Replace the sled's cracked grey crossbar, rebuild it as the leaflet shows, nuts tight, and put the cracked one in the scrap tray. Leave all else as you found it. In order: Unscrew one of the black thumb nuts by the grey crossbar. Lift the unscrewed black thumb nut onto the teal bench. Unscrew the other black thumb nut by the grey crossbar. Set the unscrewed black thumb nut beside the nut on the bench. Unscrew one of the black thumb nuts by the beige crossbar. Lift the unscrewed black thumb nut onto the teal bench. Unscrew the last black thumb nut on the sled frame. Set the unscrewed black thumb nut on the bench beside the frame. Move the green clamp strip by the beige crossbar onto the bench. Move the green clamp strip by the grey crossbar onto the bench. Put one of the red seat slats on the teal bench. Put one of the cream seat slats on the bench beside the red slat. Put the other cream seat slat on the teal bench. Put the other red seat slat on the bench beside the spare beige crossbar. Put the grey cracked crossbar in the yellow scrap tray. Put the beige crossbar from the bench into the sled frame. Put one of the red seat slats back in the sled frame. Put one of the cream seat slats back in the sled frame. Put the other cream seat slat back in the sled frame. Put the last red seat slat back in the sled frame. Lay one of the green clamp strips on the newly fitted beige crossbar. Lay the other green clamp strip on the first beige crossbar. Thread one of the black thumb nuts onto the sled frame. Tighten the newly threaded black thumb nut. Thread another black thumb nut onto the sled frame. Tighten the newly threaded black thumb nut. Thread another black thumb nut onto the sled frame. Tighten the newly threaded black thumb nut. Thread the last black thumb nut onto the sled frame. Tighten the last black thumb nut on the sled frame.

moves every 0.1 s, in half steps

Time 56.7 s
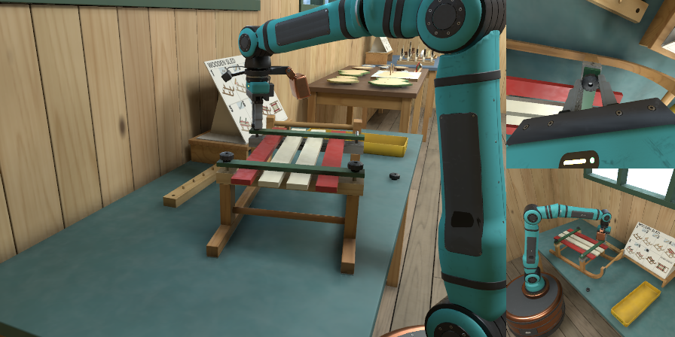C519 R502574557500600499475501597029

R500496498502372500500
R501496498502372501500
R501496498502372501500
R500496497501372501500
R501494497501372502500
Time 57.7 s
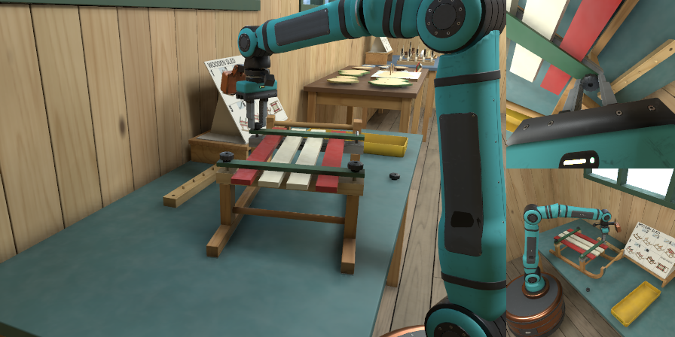C519 R501574557500600500424500434029

R502494497499372502500
R503494497499374501500
R502494496498374501500
R503494497498372501500
R502494498498372500500
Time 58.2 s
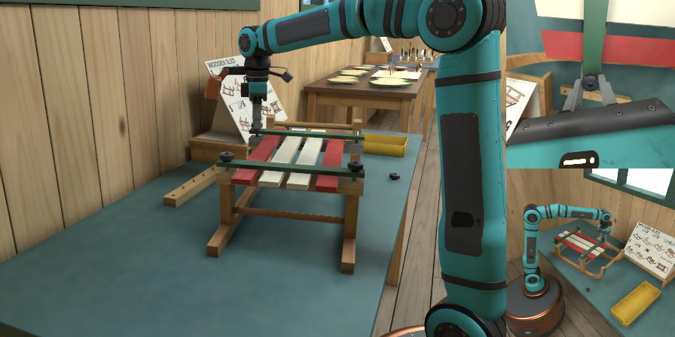C519 R501574557500600500515501401029

R502492498498372500500
R503492497498372499500
R504492497498372499500
R502492497500372500500
R503492497500372500500
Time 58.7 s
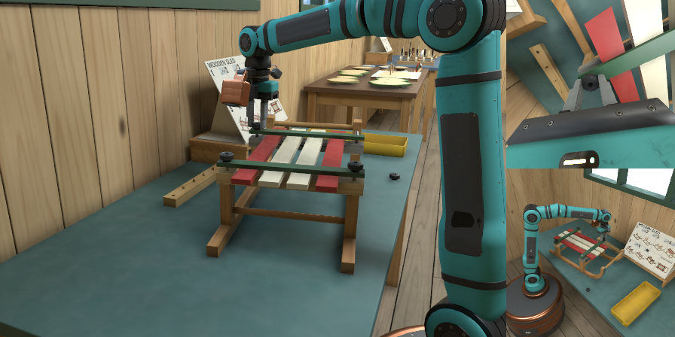C519 R501574557499600500592501461029

R502492499500374500500
R502492499499382498500
R502492498500396500500
R502492498500430500500
R502492499500464500500
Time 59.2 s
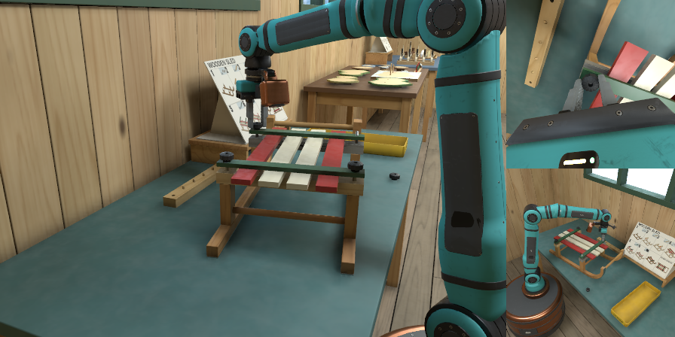C519 R502574557500600499593501537029

hold
hold
hold
R501492498500502500515
hold
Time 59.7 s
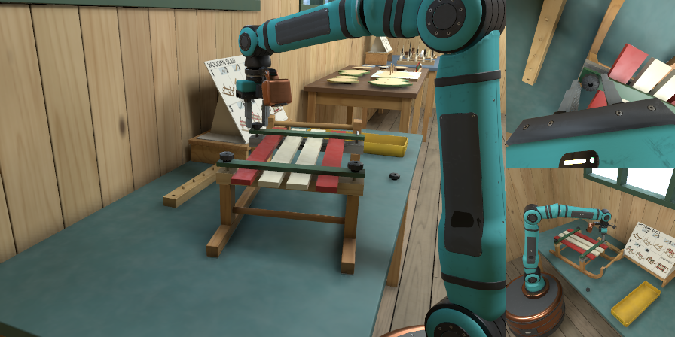C519 R502573557500600499592500539044

hold
hold
R501498498500512500500
R502498496500544500500
R501498496500580500500
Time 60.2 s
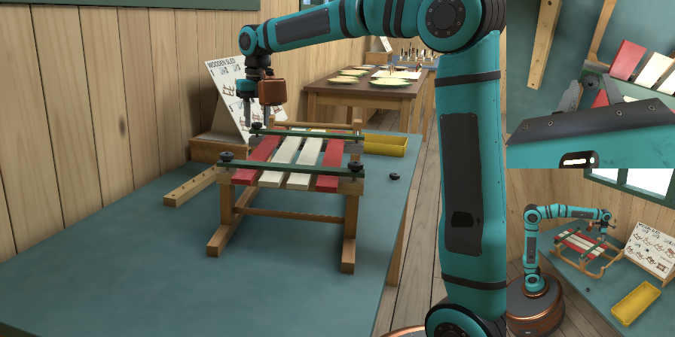C519 R502573557500600499595500530044

R501498498500608500500
R502498498500624500500
R502498498500630500500
R502498498500632500500
R501496497500632500500
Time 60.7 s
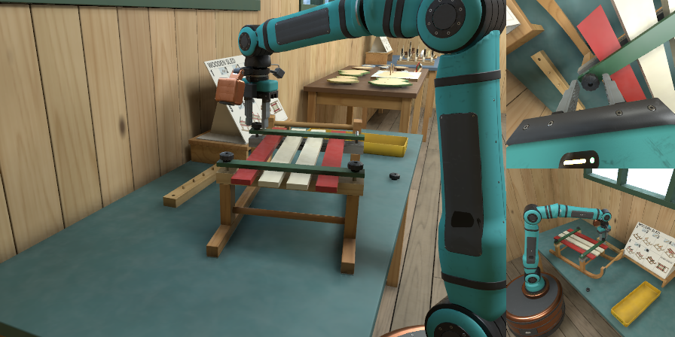C519 R502573557500600499574500433044

R502498499500632500500
R503498497500632500500
R502498497502632501500
R501496496502632501500
R500496498502632500500
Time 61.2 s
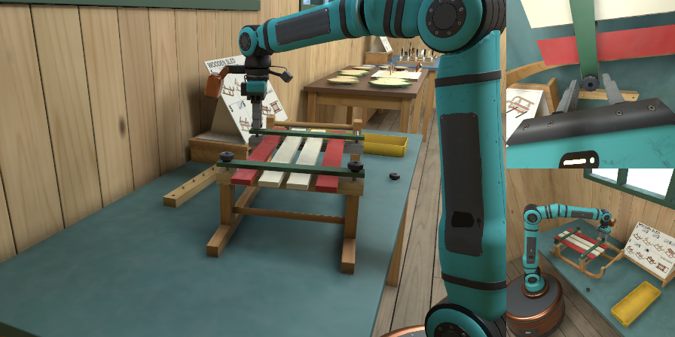C519 R502573557500600500478500402044

R502498498500632500500
R501498497500632500500
R501498497500632500500
R500498497501632499500
R501498498501630498500
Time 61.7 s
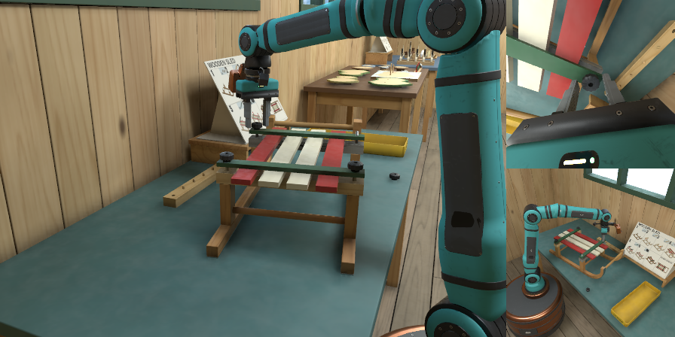C519 R502574557500600500405500470044

R501498498501630498500
R502498498500632500500
R502498498500632500500
R502498498500632500500
R501496497500632500500
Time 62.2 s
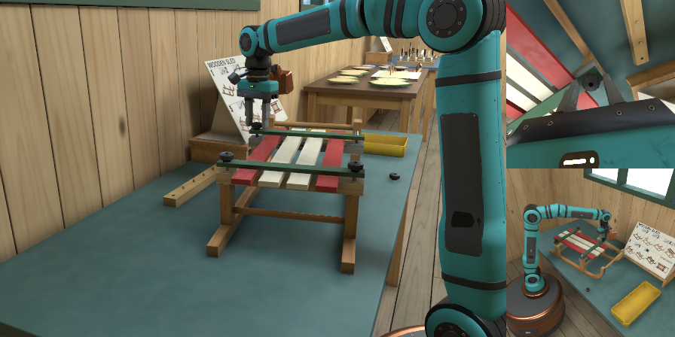C519 R502574557499600500426500567044

R500498497500632500500
R500498497499632499500
R501498498498628499500
R501498498498618499500
R502496498500596500500
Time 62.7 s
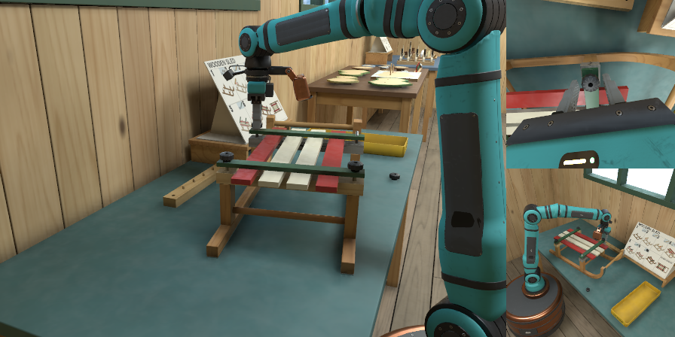C519 R502574557499600500516500599044

R502496498500558500500
hold
hold
R501498497
hold
R501498497500500500460
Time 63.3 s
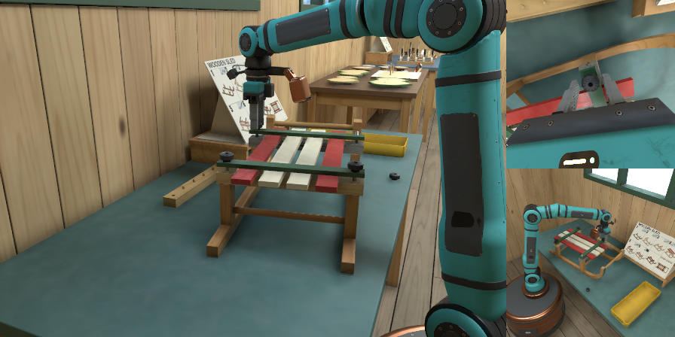C519 R502574557500600500533500594044

R501498497500500500460
R501498497500500500469
hold
R501496497500490500500
R501496497500460500500
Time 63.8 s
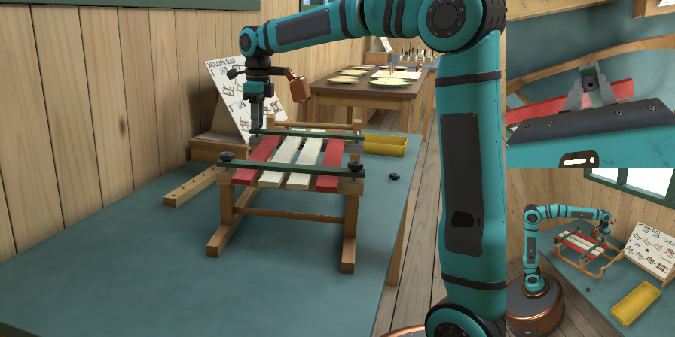C519 R502574557500600500529500596029

R501496497500424500500
R501496498500394500500
R502496498500378500500
R500496498500370500500
R501496498502368501500
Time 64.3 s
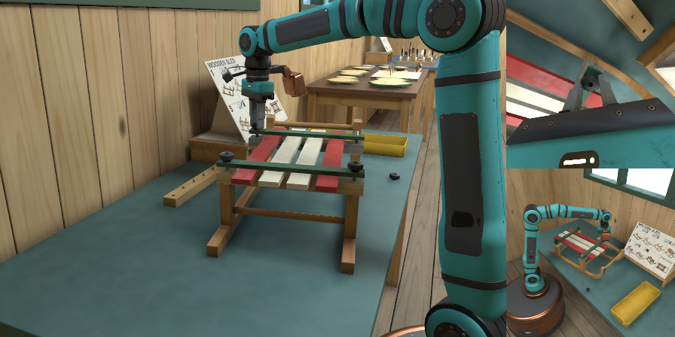C519 R502574557500600499446500584029

R501496498502368501500
R501494498502368501500
R500494497501368502500
R501494497501368502500
R501494498501368502500
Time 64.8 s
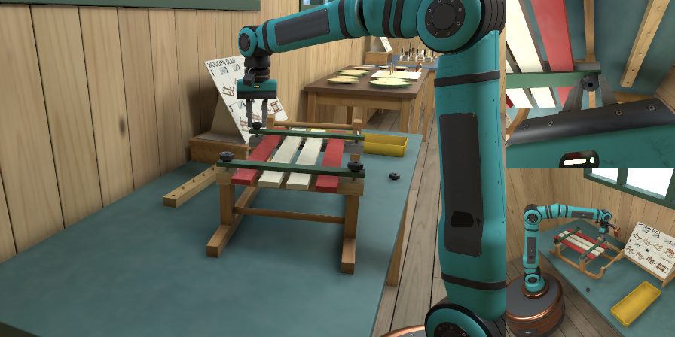C519 R502574557500600500400500495029

R502494496500368502500
R503494496500368502500
R501494496499368502500
R502492497500368500500
R503492497500368500500
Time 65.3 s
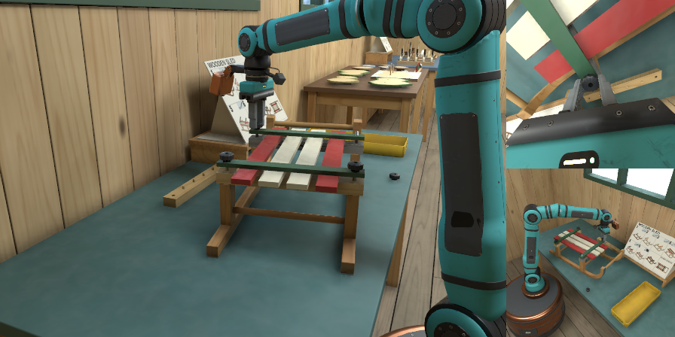C519 R502574557500600500455500411029

R502492496500368500500
R501492497500368500500
R502492498500374500500
R502492498500386500500
R502492499500412500500
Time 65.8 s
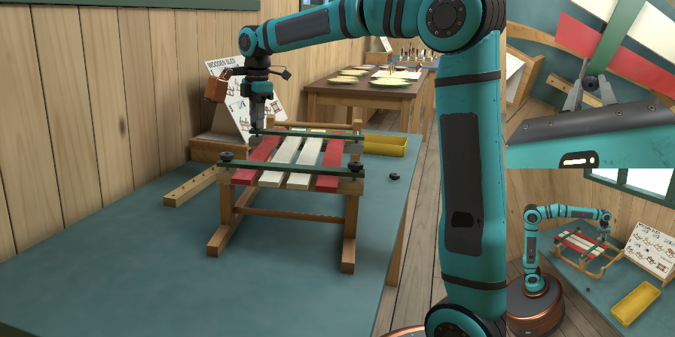C519 R502574557500600500548500412029

R502492496500450500500
R502492497500480500500
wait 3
R502492497500500500515
hold
hold
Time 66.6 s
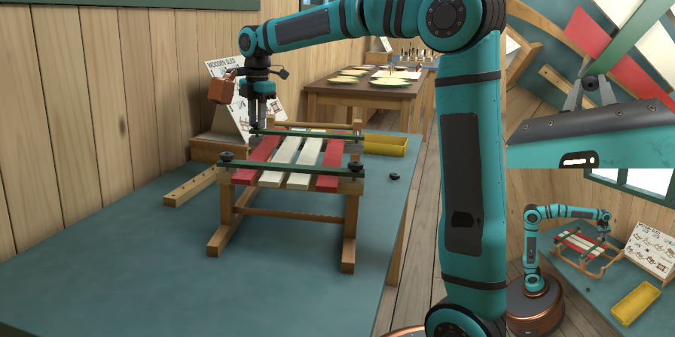C519 R502574557500600500561500421029

hold
hold
hold
R500500500500516500500
R501498498500548500500
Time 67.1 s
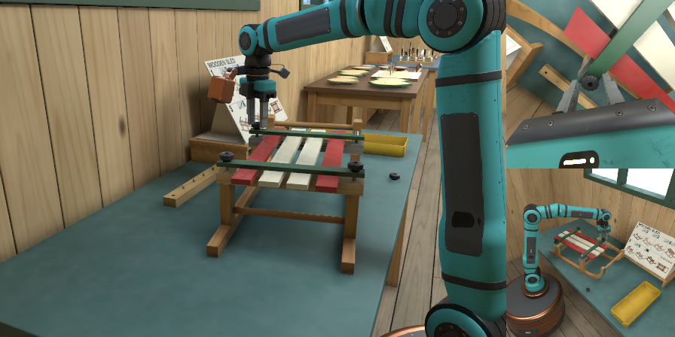C519 R502573557500600500559500419044

R501498498500584500500
R501498498500610500500
R501498498500624500500
R500498498500630500500
R502498496500632500500
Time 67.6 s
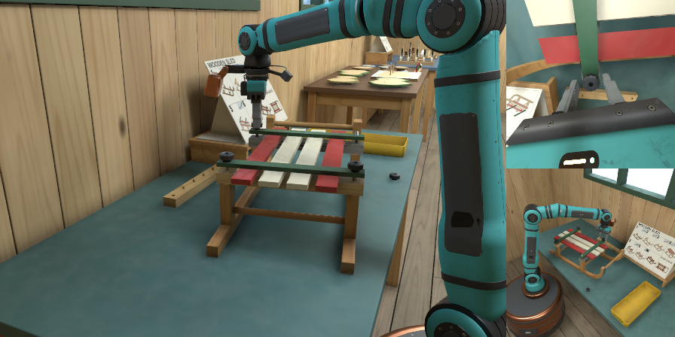C519 R502573557500600499481500402044

R502498498500632500500
R501498497502632499500
R500498497503632500500
R500498497503632500500
R502498497500632500500
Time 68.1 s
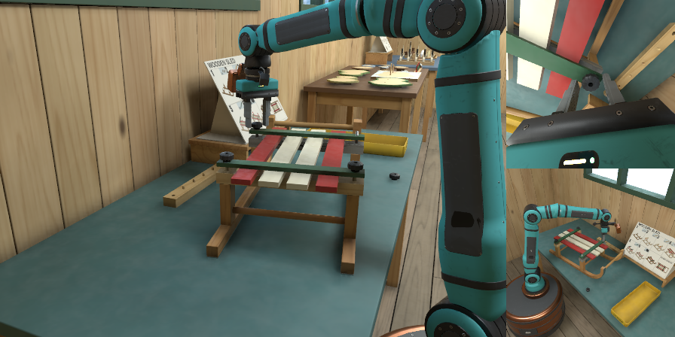C519 R502573557500600500405500467044

R501498498500632500500
R502498498500632500500
R502498498500632500500
R501498498499632498500
R501498497499632498500
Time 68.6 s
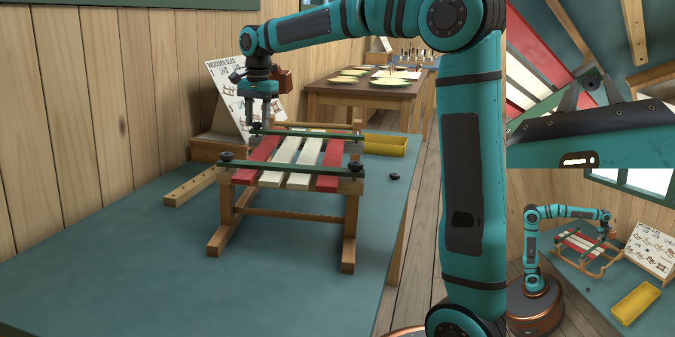C519 R502574557499600500425500566044

R500498497499622498500
R501498498500610500500
R501498498500576500500
R501498498500540500500
hold
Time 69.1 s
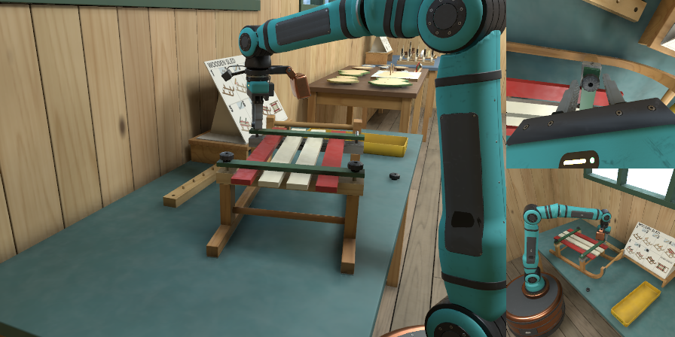C519 R502574557500600500489500599044

hold
hold
R502496498500500500460
R502496498500500500460
R502496498500500500490
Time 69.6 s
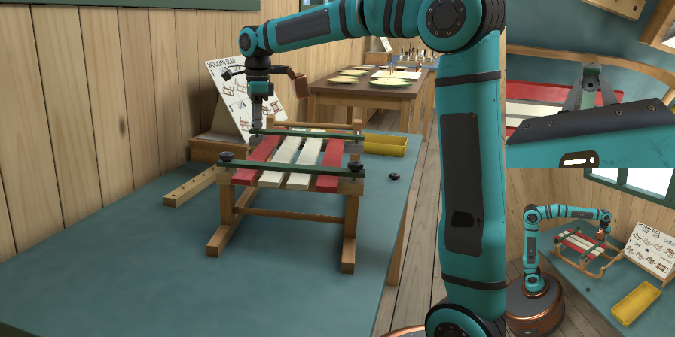C519 R502574557500600500490500599031

R502496498500500500490
R502496498500490500490
R502496498500458500500
R502496498500424500500
R503496496500394500500
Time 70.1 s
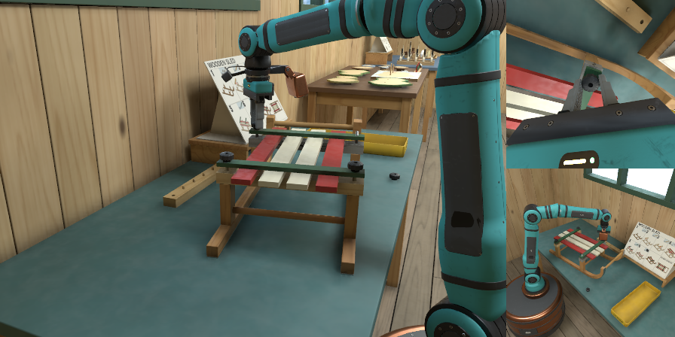C519 R502574557500600500460500592031

R501496496500378500500
R502496496500370500500
R503494497502368501500
R502494499501368502500
R501494497501368502500
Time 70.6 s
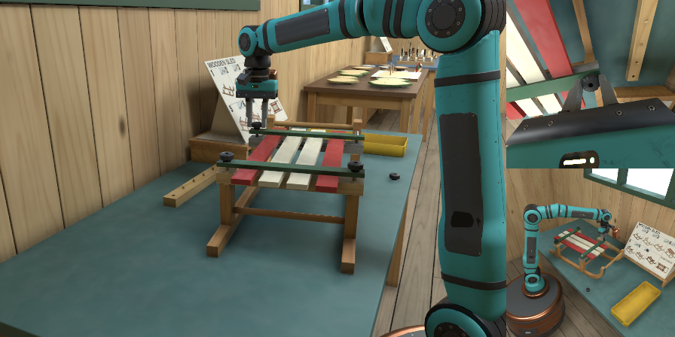C519 R502574557500600500401500514031

R501494498500368502500
R502494498500368502500
R502494498500368502500
R502494496499368502500
R502494497502368501500
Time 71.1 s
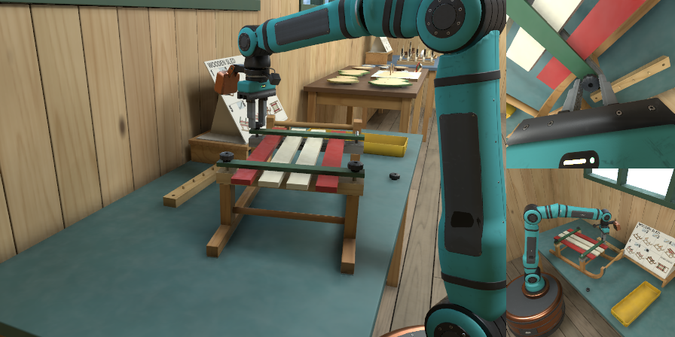C519 R502574557500600500431500428031

R503494497501368501500
R502492496500368500500
R501492497500368500500
R502492498500368500500
R502492498500368500500
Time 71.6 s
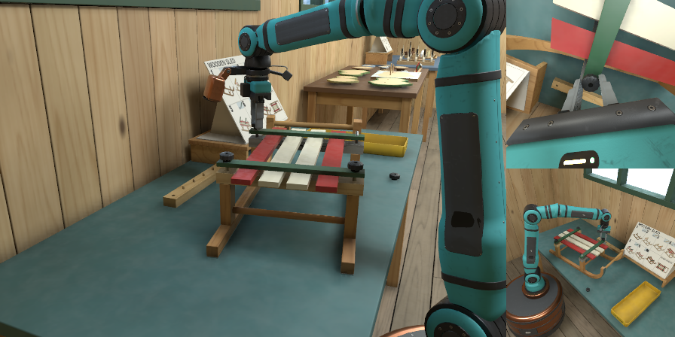C519 R502574557500600500538500407031

R502492499500368500500
R502492496500368500500
R503492497500368500500
R503492498500368500500
R501492497500372500500
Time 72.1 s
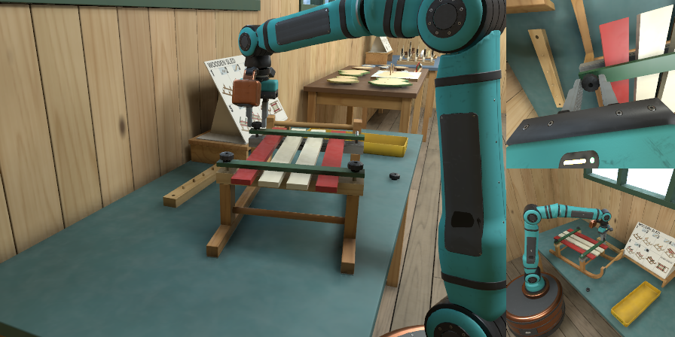C519 R502574557500600500599500486031

R501490498500382500500
R502490498500404500500
R502490498500442500500
hold
hold
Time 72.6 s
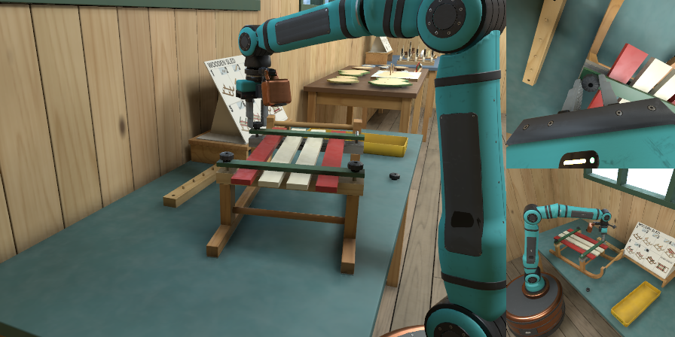C519 R502574557500600500592500539031

hold
R502492496500500500513
hold
R501494498
R500498500500524500500
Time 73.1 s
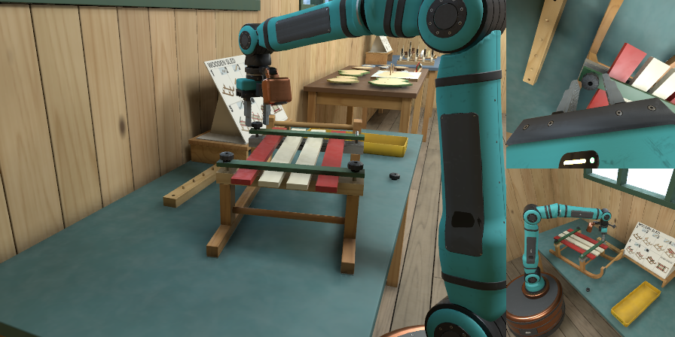C519 R502573557500600500592500538044

R501500498500556500500
R501498496500592500500
R501498496500612500500
R502498498500624500500
R502498498500628500500
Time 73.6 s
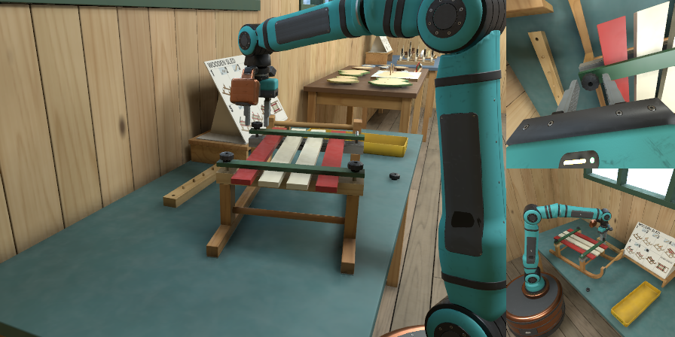C519 R502573557500600500593500463044

R501498498500630500500
R501498497500630500500
R502498499501628502500
R501498498502628501500
R502498496502628501500
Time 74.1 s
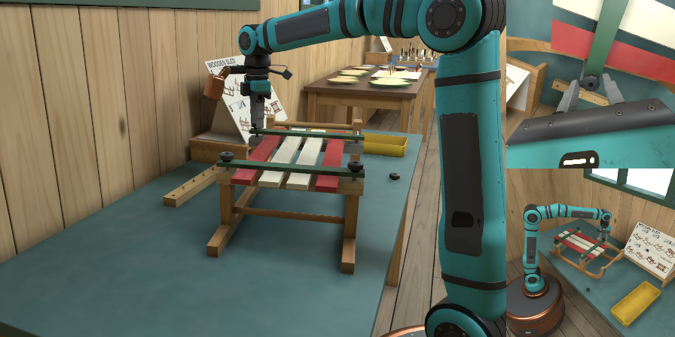C519 R502573557500600500516500401044

R501498496500628500500
R502498498500628500500
R502498498500628500500
R501498497502630499500
R501498497502630499500
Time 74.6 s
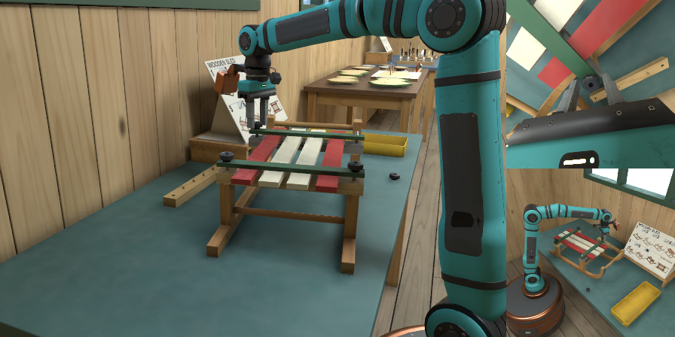C519 R502573557500600499424500435044

R500496497500628500500
R501498498500628500500
R501498498500628500500
R500498498502628498500
R502496498502628498500
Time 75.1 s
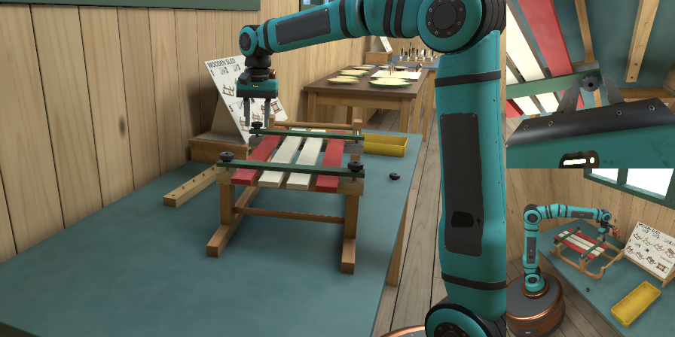C519 R502573557500600500405500530044

R502498498500620500500
R501498497500606500500
R501498497500572500500
hold
hold
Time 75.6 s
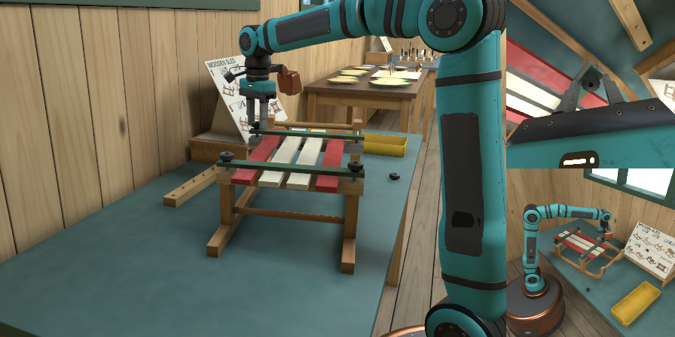C519 R502573557500600500439500579044

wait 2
R501496498500500500460
R501496498500500500460
R501498498500500500465
hold
R502498497500488500500
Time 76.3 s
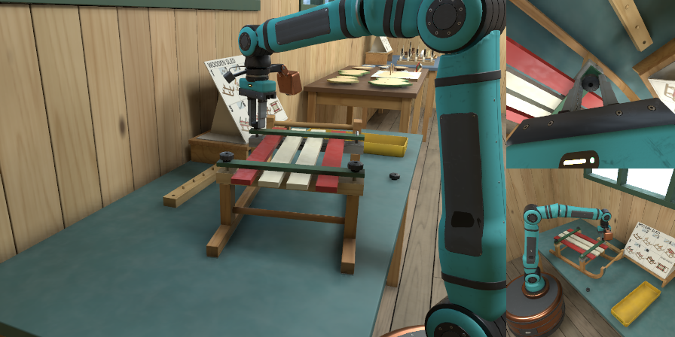C519 R502573557500600500439500579031

R502498497500458500500
R502496497500422500500
R503496497500394500500
R503496497500380500500
R501496497500374500500
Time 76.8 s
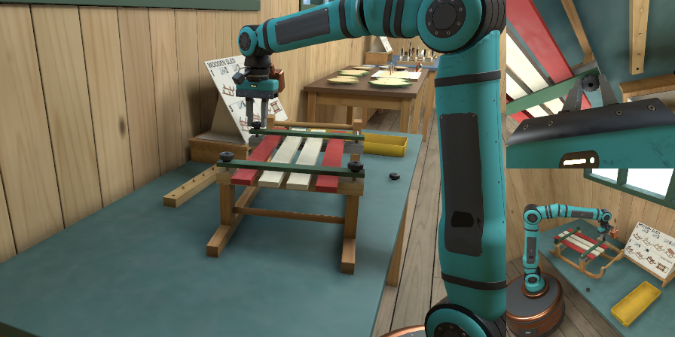C519 R502573557500600500408500540031

R501496497500370500500
R502496498500370500500
R502496498500370500500
R503496497500372500500
R502494496500372500500
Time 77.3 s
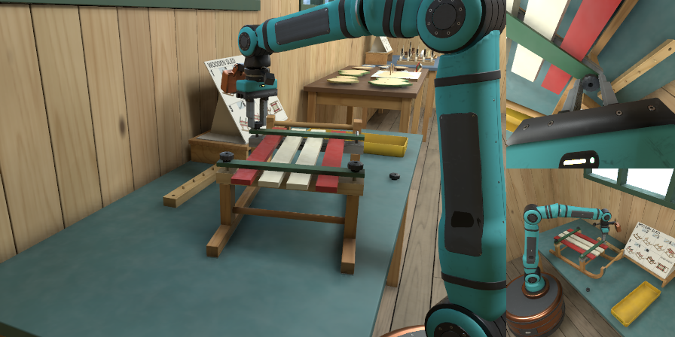C519 R502573557500600500424500435031

R503494497500372500500
R503494498500370500500
R501494497500370500500
R501494498500372500500
R502494498500372500500
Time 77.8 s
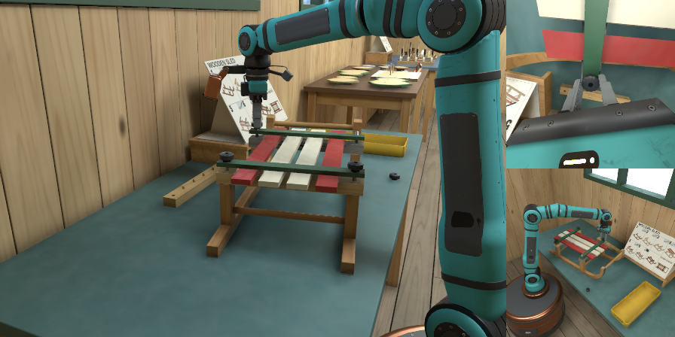C519 R502573557500600500516500401031

R502494498500372500500
R503494499500370500500
R502492497500372500500
R503492497500372500500
R501492497500372500500
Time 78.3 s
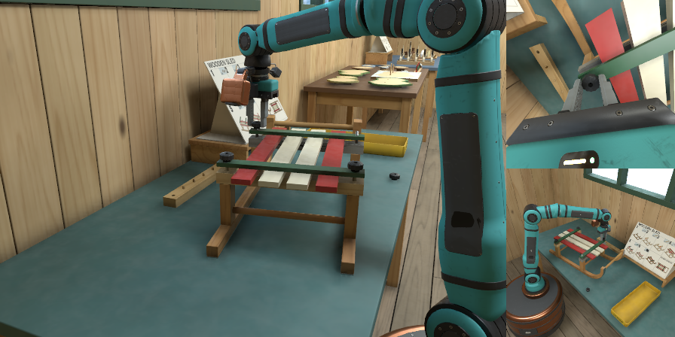C519 R502573557500600500588500453031

R501492497500376500500
R502492498500388500500
R502494498500414500500
R500498498500450500500
hold
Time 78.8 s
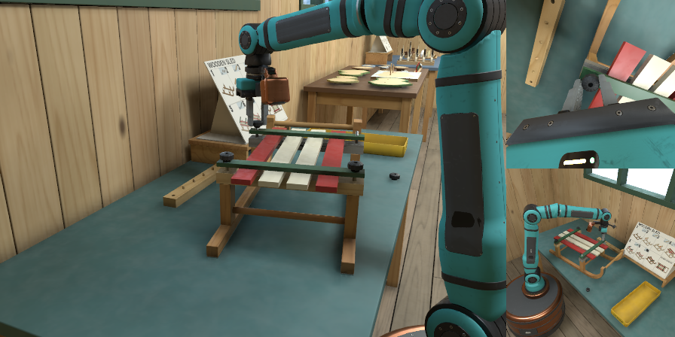C519 R502573557500600500593500538030

hold
hold
R503484499
R507472499
R524466504500502500500
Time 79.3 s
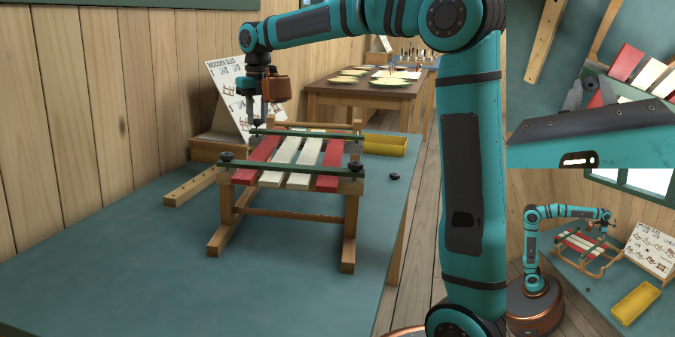C519 R502571557500600500592500539030

R549470512500506500500
R585478525500520500500
R616486533500538500500
R639494539501562498500
R650496543501584498500
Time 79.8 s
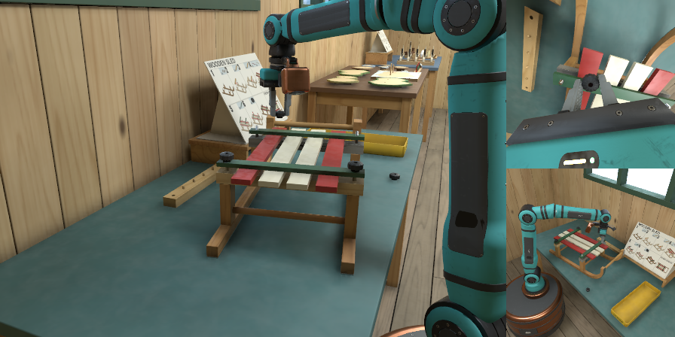C519 R521567563499600499598501519030

R653496543500600498500
R654498545500608498500
R654498544500612498500
R655498546501612498500
R655498546501612497500
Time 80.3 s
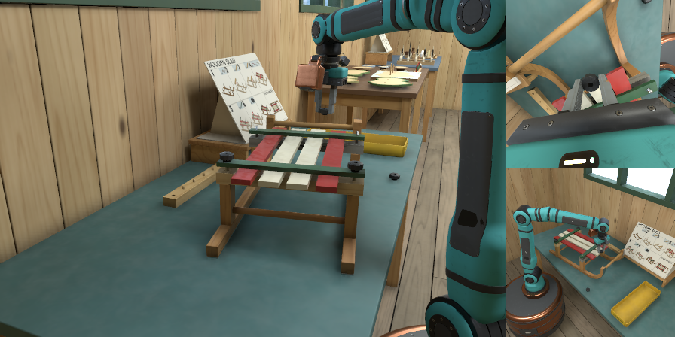C519 R556567574499600499580500440030

R655498544502612499500
R656498545501612499500
R655500544501612498500
R651516544501612498500
R644536543500612498500
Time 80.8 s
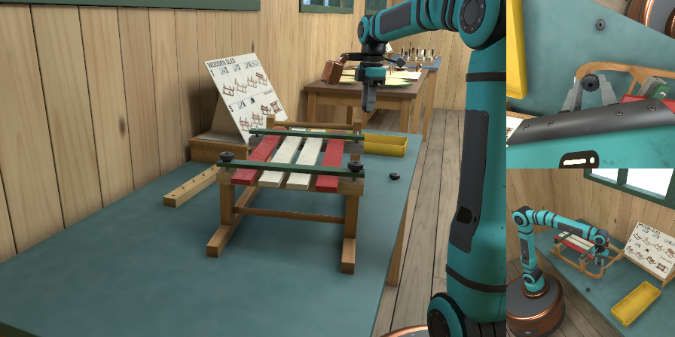C519 R590568584499600499505499400030

R626570538500612498500
R605602531500610498500
R573630519501600497500
R544646511501584497500
R521648505500560497500
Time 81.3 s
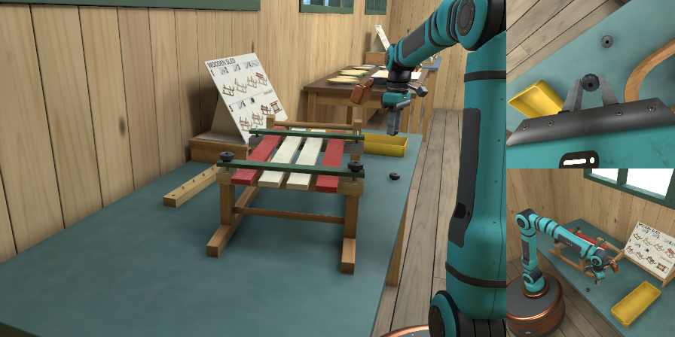C519 R611588591499600499435499424030

R508642500501538499500
R501618498
R500590497
R500560497
R500538497
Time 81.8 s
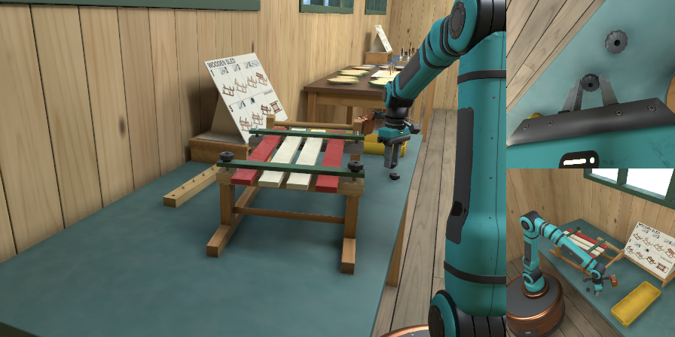C519 R612617591500600500420500440030

R500518497
hold
hold
R501500498500500500517
hold
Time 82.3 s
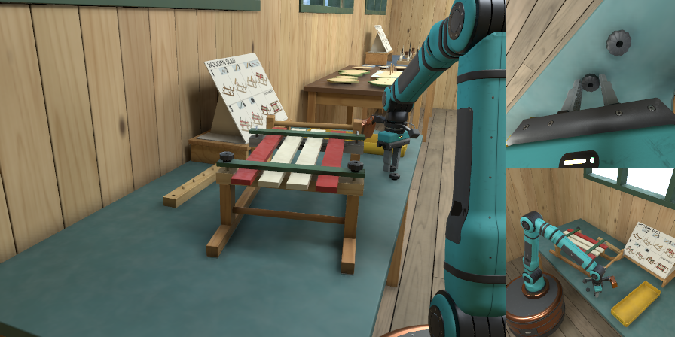C519 R612619591500600500420500440043

hold
hold
R501494498
R501482498
R501464498
R500434497500502500500
